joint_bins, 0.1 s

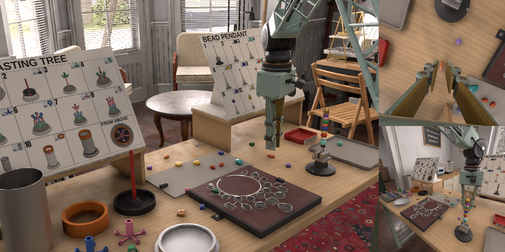R joints 36 45 79 0 55 130, 761 -533 59, 0 0 -100, -25 97 0, 21. Torso joints 33. Base. Camera 7 457 559, 72 -60 -34, -65 -76 -2

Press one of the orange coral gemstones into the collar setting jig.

128 129 129 128 126 128 31 128 128 128 128
